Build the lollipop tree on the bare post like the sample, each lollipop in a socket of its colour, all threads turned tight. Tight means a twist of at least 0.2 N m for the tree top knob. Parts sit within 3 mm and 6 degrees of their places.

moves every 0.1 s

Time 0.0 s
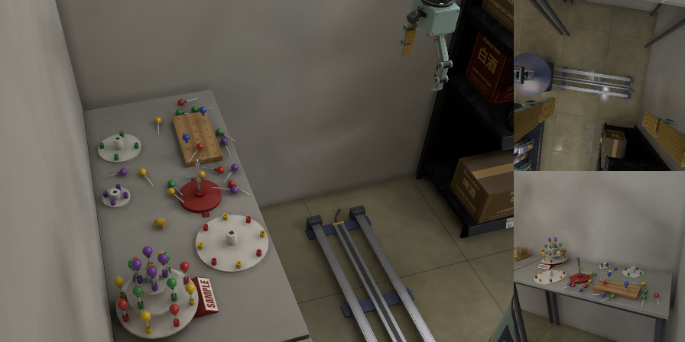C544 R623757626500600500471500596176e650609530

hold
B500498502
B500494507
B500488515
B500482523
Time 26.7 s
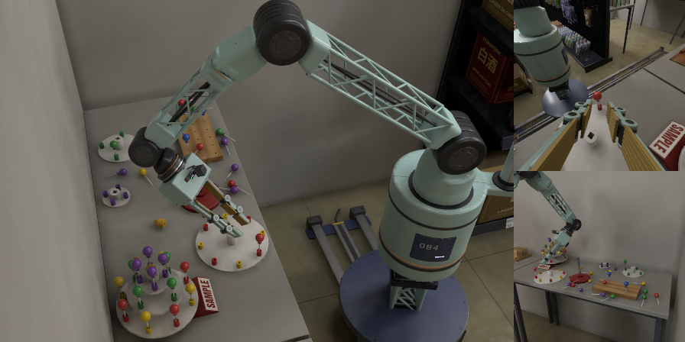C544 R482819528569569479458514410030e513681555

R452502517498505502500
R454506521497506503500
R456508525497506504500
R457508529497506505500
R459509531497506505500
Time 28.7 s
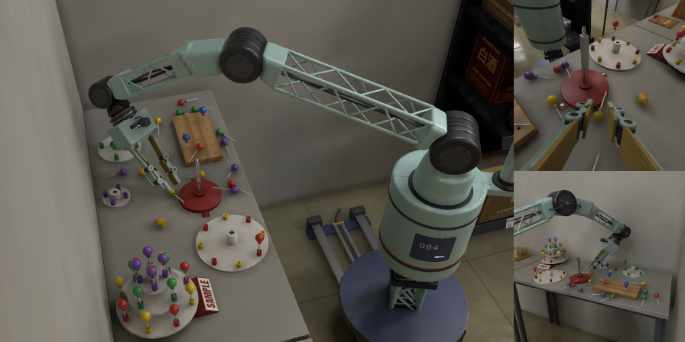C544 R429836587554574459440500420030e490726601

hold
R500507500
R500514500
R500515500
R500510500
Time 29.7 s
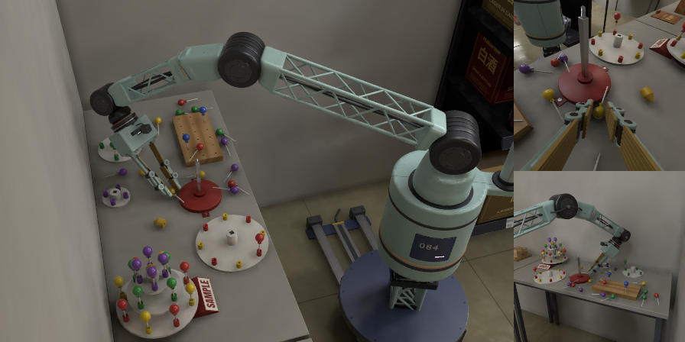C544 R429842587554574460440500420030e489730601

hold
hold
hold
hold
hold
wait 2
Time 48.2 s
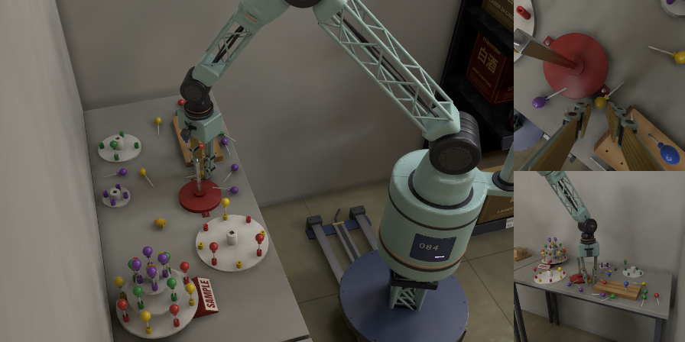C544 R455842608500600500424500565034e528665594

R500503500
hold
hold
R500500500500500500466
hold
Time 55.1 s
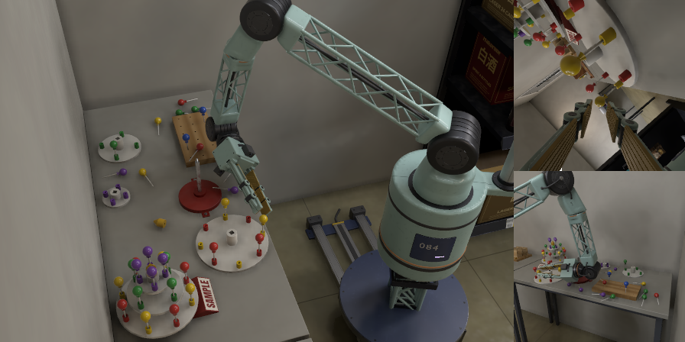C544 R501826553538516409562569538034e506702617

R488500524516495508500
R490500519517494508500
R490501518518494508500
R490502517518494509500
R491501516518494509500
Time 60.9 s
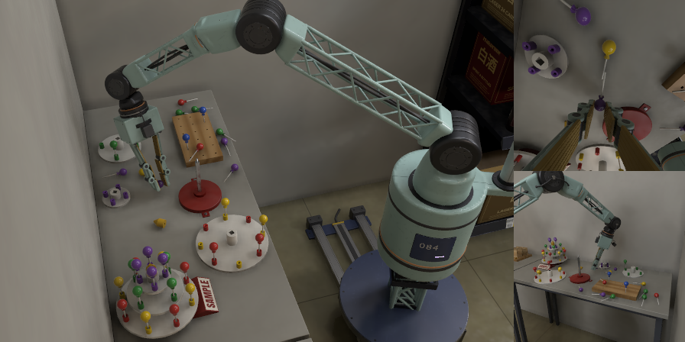C544 R420836584524592468579500561023e501700594

R488509455497513499500
R493508463497510500500
R496507471498507500500
R499506480498505500500
R500507485498503500500
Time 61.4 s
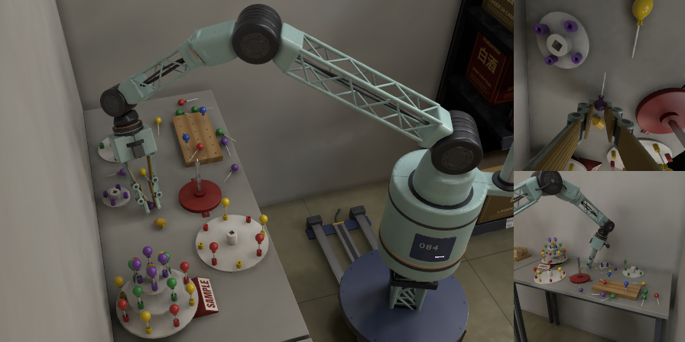C544 R416840566520590462588500547023e499702587

R501506493
R500506498
R500505500
R500504500
hold
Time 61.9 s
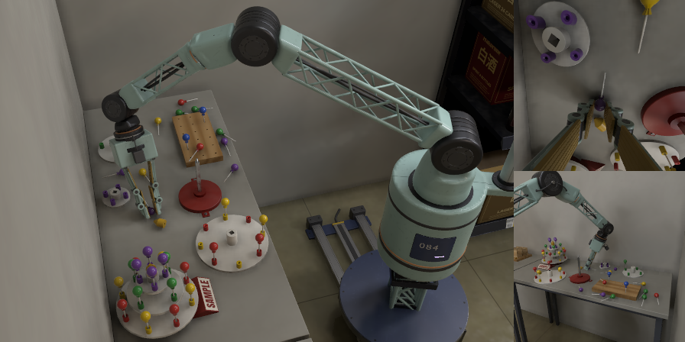C544 R417843564520590461589500546023e499703586

hold
R500500500500500499510
hold
hold
hold
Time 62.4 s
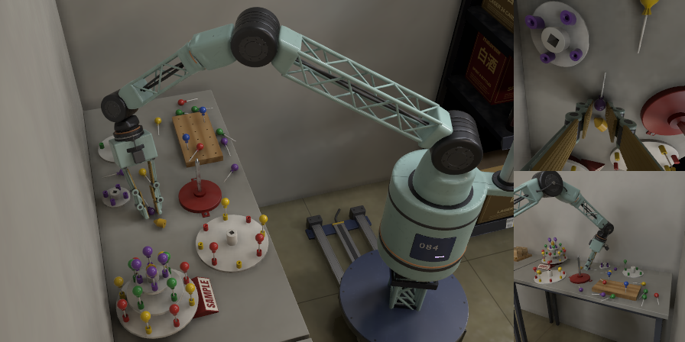C544 R417842564521590461589500546034e498703586

R500500500
R500496500
R501490499
R505483497501500501500
R512479495502500501511
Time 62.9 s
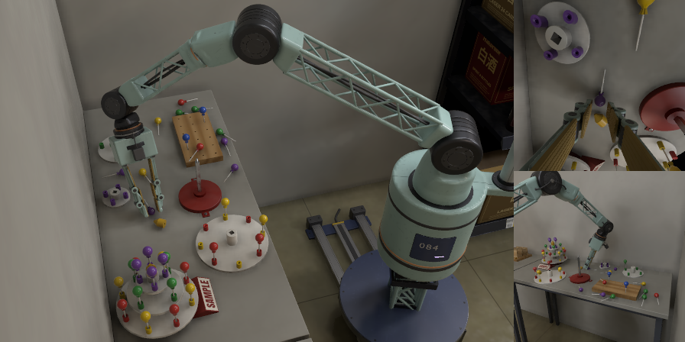C544 R418839563520590461589500546034e500700586

R524481489504500502500
R535485484506499503500
R542486481508498504500
R544488480509498504500
R545489479510498504500
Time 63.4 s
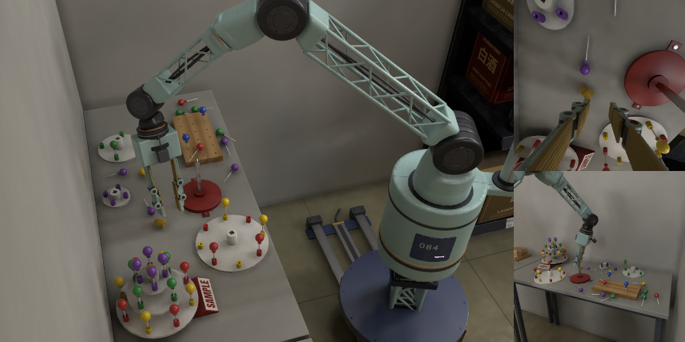C544 R436830555513595471588502547045e516675576

R545490479510497503500
R545491479510497503500
R545493479510498503500
R546494479510498503500
R545495479509498503500
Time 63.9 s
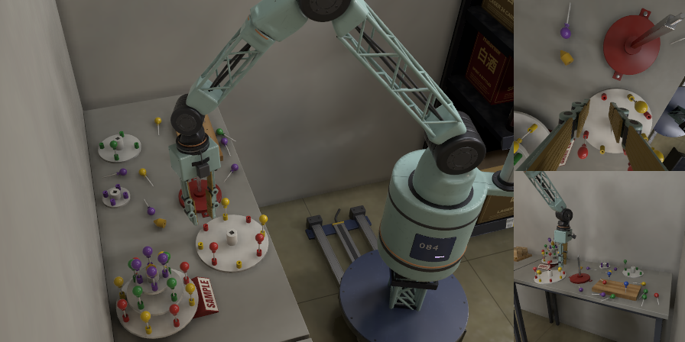C544 R462826543504599488586502550045e537655561

R542497480508498502500
R538500482507498501500
R528504487505499500500
R519505491503499500500
R510506495
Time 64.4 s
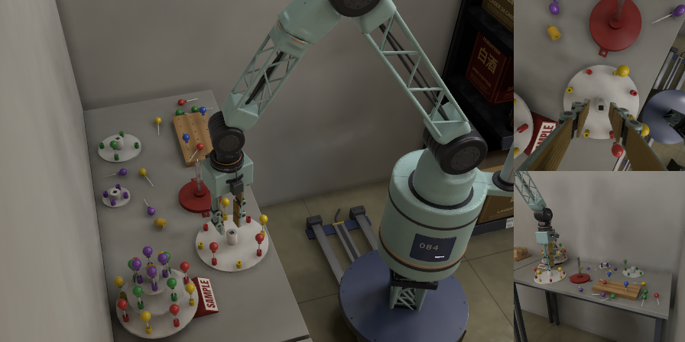C544 R480827535499600500585501553045e549647551

R505505498
R501503500
hold
hold
hold
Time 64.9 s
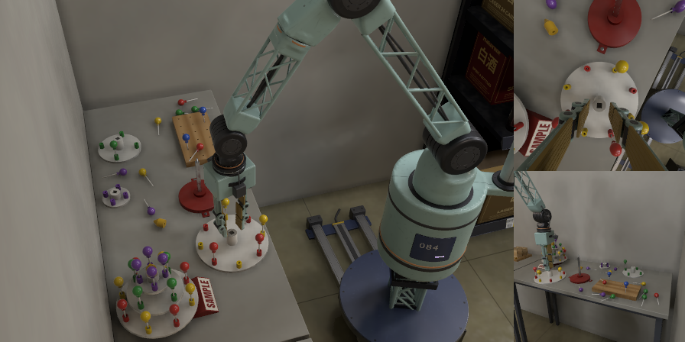C544 R481828535500600500585500553045e549648550

R500508500
R500515500
R500517500
R500512500
R500510500
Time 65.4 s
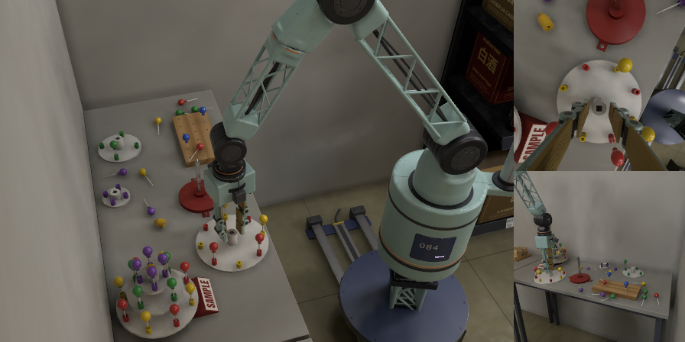C544 R481834535500600500585500553045e544651549

R500508500
R500505500
R500503500
hold
hold
R500500500500500500460
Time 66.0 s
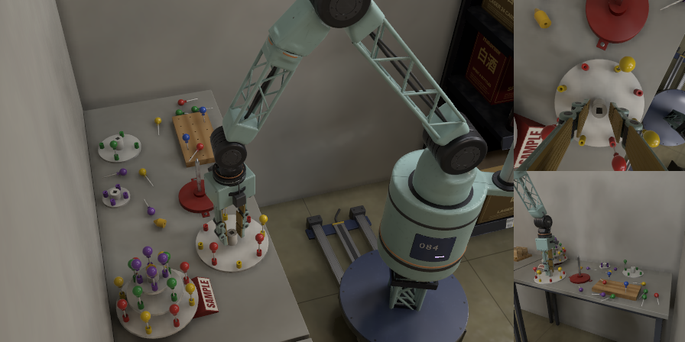C544 R481837535500600500585500553045e542653549

R500500500500500500460
R500500500500500500460
R500500501500500500466
hold
R500500500
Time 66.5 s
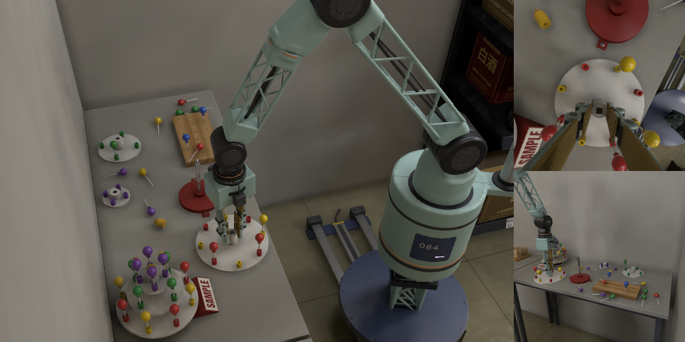C544 R481837535500600500585500553031e542653549

hold
hold
R500496500
R500492500
R500483500
R499474501500501500500
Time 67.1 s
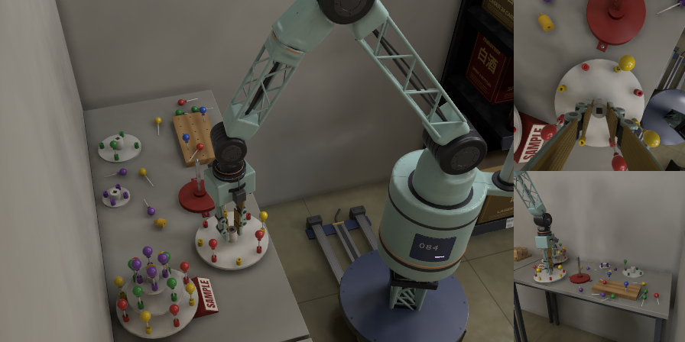C544 R481832535500600500585500553031e545651549

R498464503500502500500
R496459505500504500500
R496458509500505500500
R494459511500505500500
R492460514500505500500
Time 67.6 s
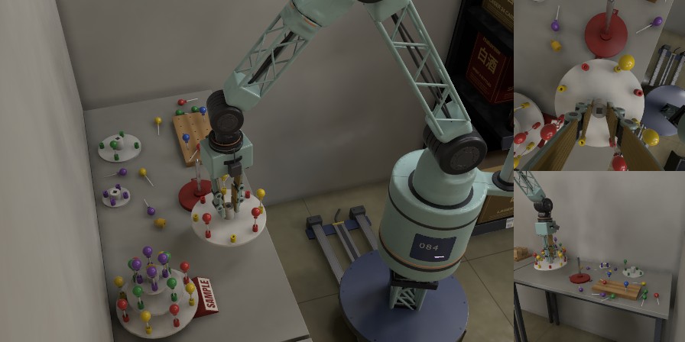C544 R479810539500600499589501546031e558641555

R490462516501505500500
R488464520501506500500
R487467523500506500500
R485470527500506500500
R483474529501506500500
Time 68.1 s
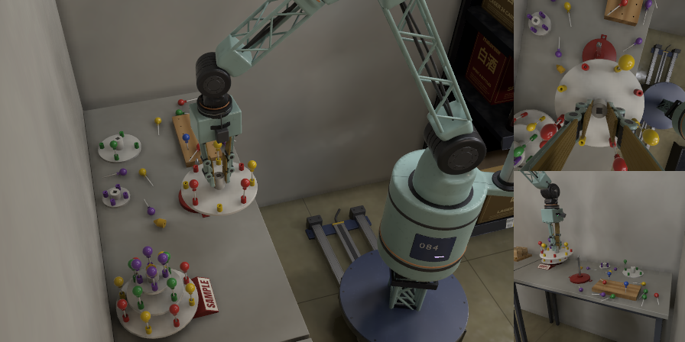C544 R471792552500600499594500535031e565636562

R481480532501506500500
R481486534501506500500
R480492537501506500500
R479497537501505501500
R480502534501504501500
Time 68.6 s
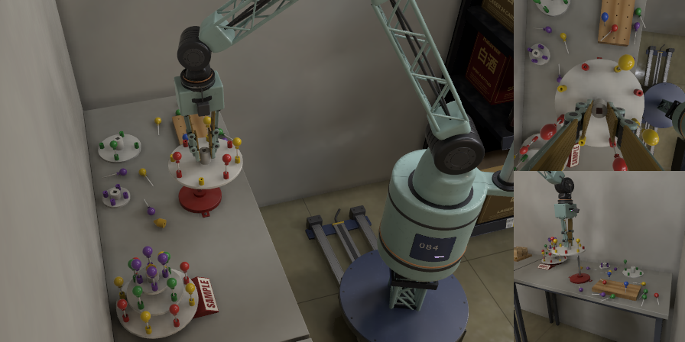C544 R460786571501600498597499525031e560639571

R483505530501504501500
R486508524502503501500
R489508519502502501500
R493508512501501501500
R496507507501501501500
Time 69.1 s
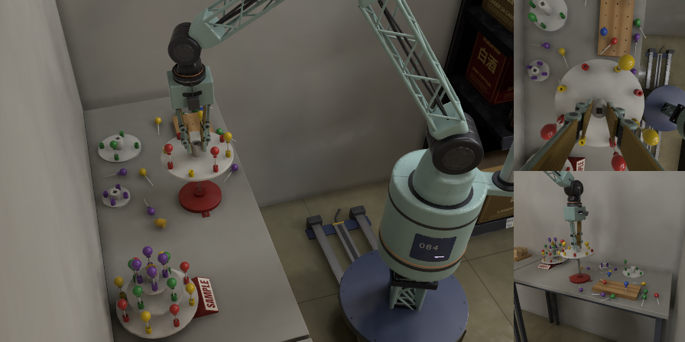C544 R454791582501600499598499521031e553643576

R498504503
R500502501
hold
hold
hold
R500502500
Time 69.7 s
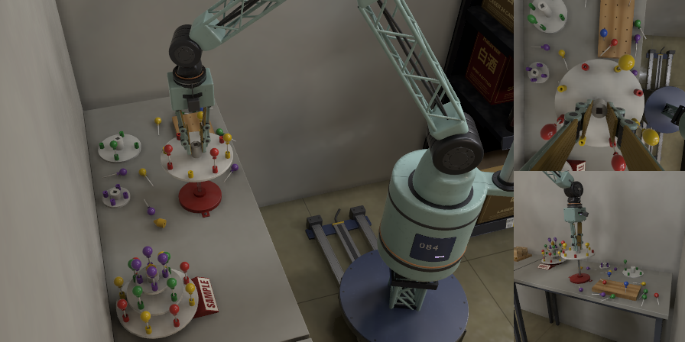C544 R454792582500600500598500520031e553643577

R500505499
R500508499
R500509500
R499510500
R500509500
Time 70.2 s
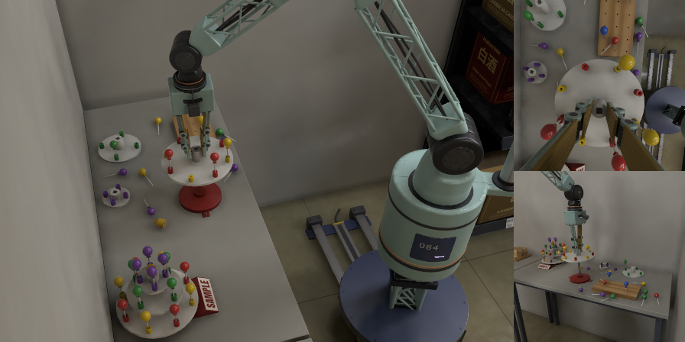C544 R454797582500600500598500520031e550645577

R500508500
R500510500
R500520500
R501530500
R500535500
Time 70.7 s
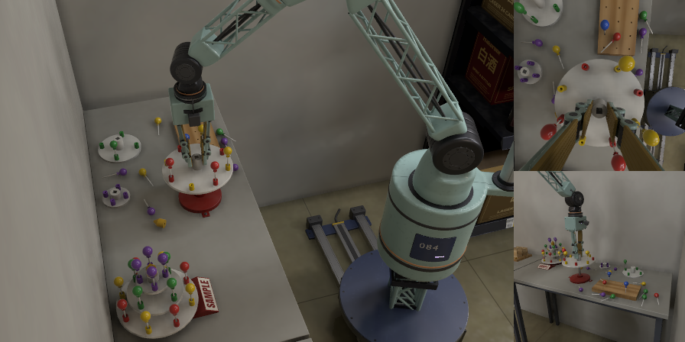C544 R454807582500600500598500520031e545649577

R500534499
R500534500
R501533500
R501525500
R501516500
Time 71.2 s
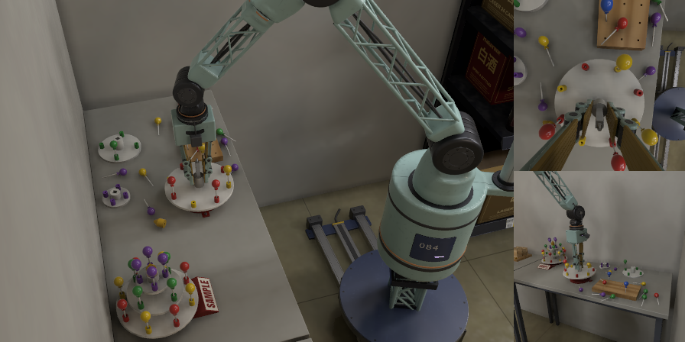C544 R454825582500600500598500520031e536656578

R501510501
R501508501
R501506500
R501503500
hold
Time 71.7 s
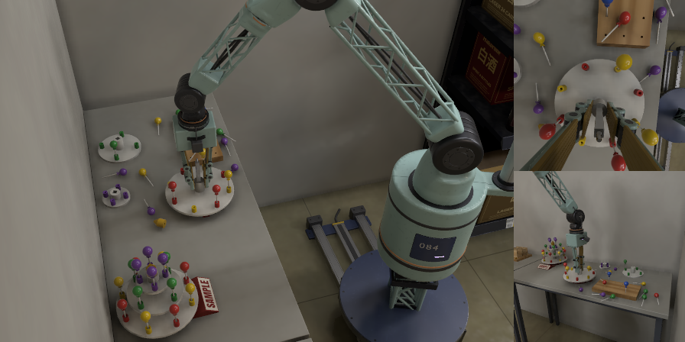C544 R454830582500600500598500520031e534658578

hold
R501501501500500500513
hold
hold
hold
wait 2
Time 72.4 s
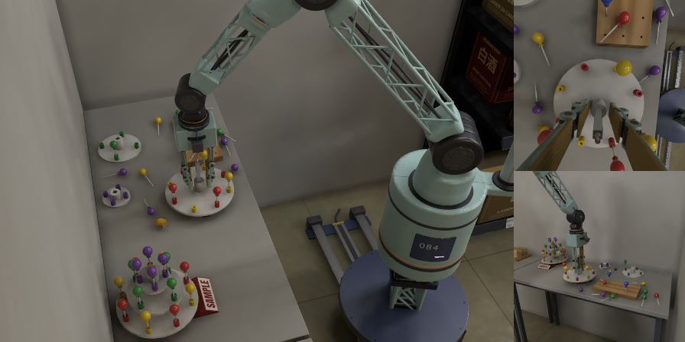C544 R454830583500600500598500520044e533658578

hold
hold
R499497500
R499492500
R500481500
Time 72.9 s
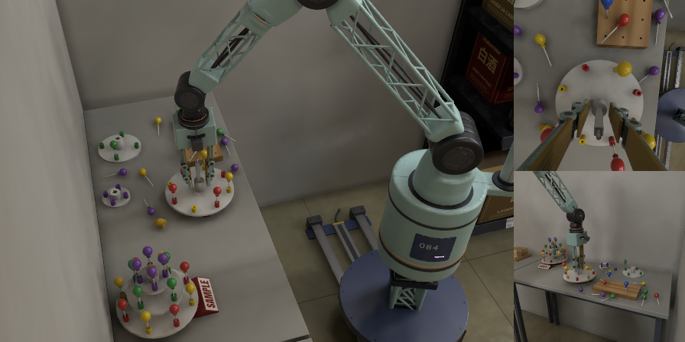C544 R454827583500600500598500520044e534657578

R501468501
R498461509
R494462521
R488471532500499499500
R482480540
